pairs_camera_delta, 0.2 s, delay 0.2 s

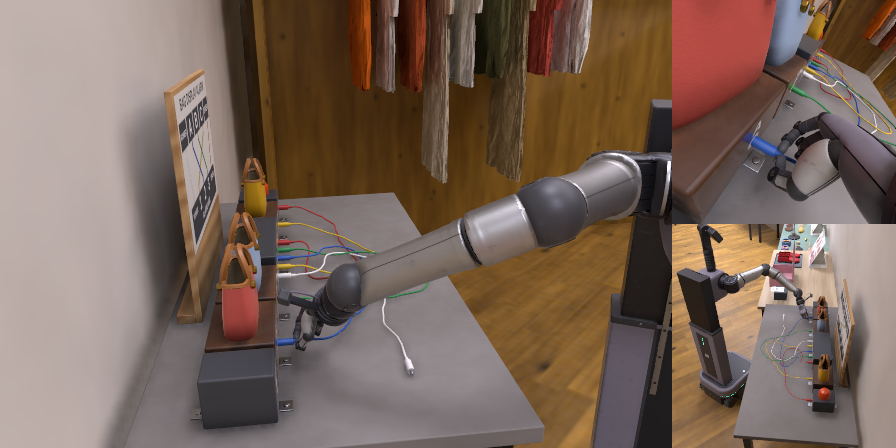R -67 207 971, -41 86 30, -5 -35 94, 0, tips 14 31 90, 17 45 92, 5 38 53, -8 36 47. Base. Camera 562, -4 -94 -35

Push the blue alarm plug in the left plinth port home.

position x=+1 y=+0 z=-1 rotation rx=+0.0 ry=-0.6 rz=+0.1 thumb thumb_x=+3 thumb_y=+9 thumb_z=-5 index index_x=+1 index_y=-10 index_z=-6 middle middle_x=+0 middle_y=+0 middle_z=+0 ring ring_x=-1 ring_y=+0 ring_z=+0 | base forward=+0 left=+0 turn_left=+0.0
